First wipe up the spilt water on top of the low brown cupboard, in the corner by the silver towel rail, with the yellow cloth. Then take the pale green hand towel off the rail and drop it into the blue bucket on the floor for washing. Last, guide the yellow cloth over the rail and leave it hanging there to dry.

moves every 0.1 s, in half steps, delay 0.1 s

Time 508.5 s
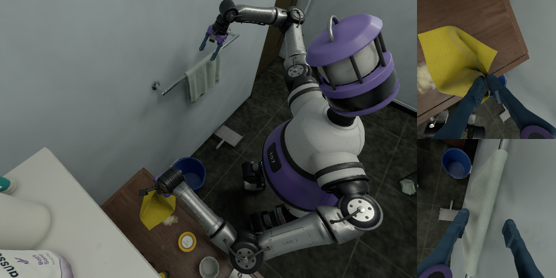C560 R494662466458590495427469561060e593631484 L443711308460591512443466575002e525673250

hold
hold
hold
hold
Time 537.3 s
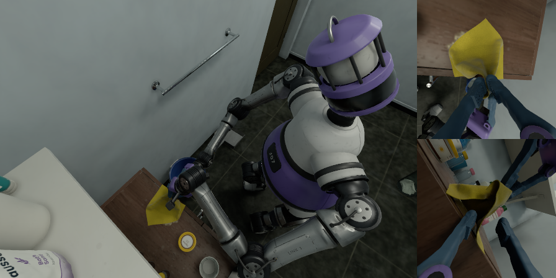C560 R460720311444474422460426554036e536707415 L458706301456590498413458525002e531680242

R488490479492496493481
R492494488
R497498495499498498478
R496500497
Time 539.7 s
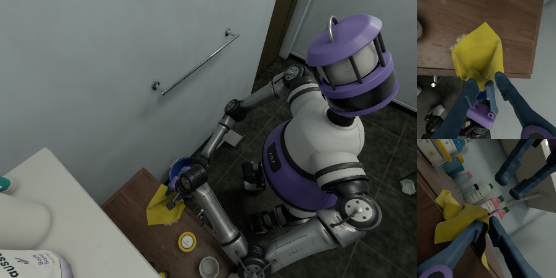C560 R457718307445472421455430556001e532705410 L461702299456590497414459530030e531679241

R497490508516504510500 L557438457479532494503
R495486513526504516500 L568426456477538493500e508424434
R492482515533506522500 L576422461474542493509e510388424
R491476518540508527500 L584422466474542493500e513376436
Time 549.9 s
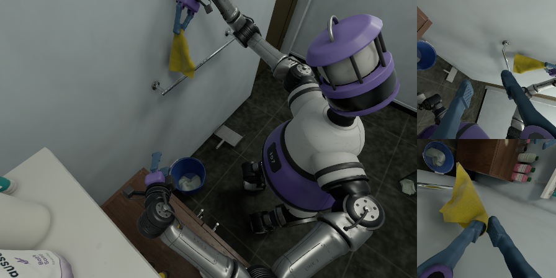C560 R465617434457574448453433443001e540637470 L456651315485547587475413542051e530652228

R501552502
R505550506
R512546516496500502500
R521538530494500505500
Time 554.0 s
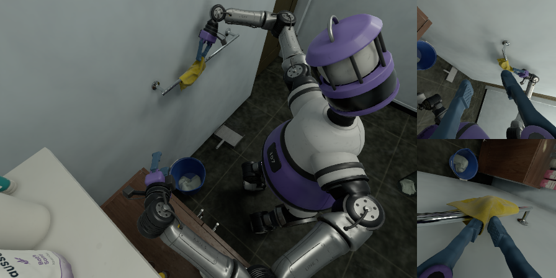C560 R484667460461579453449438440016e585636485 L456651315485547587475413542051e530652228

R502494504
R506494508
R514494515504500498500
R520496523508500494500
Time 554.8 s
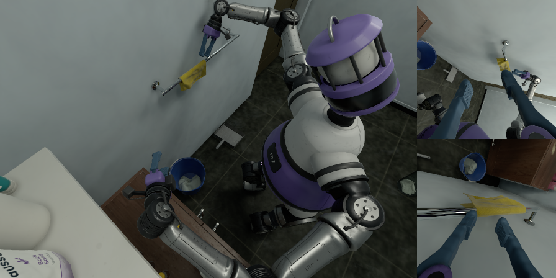C560 R491665468465584458446445436034e588633485 L456651315485547587475413542051e530652228

R529480524505508493500
R535470521501516493509
R539458517499522494500e533484495
R540448514499526494505
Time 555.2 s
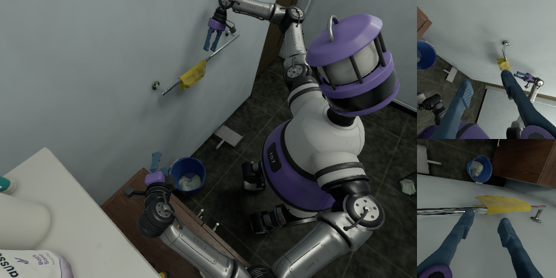C560 R498659473467587463438451439043e593630484 L456651315485547587475413542051e530652228

R541446511497526493500
R538448510497524493500
R531460509497520495500
R521474506498514496500
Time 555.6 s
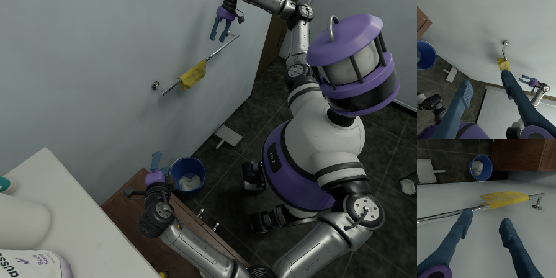C560 R507647476464588469425453453048e600626482 L456651315485547587475413542051e530652228

R510486502
R503496501499502498500
hold
hold
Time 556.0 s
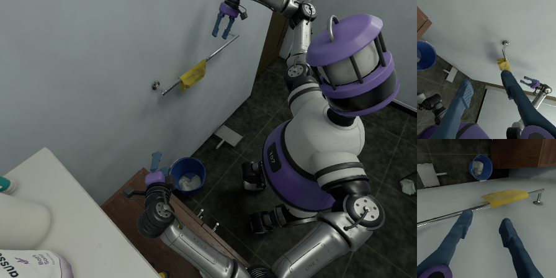C560 R509645476464588470422454457048e603624481 L456651315485547587475413542051e530652228

hold
hold
hold
hold
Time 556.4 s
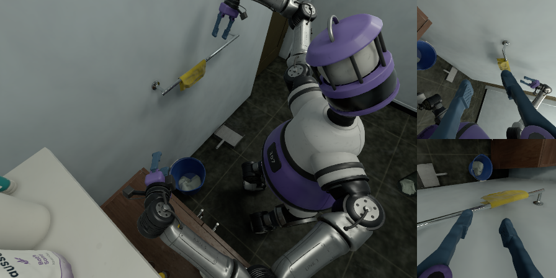C560 R509645476464588470422454457048e603624482 L456651315485547587475413542051e530652228

hold
hold
hold
hold
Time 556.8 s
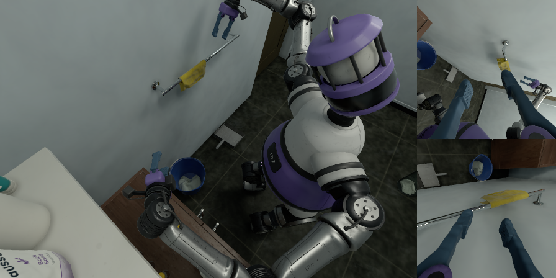C560 R509645476464588470422454457048e603624482 L456651315485547587475413542051e530652228

hold
hold
hold
hold
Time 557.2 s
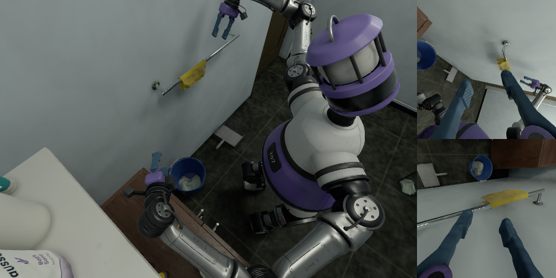C560 R509645476464588470423454457048e603624482 L456651315485547587475413542051e530652228

done
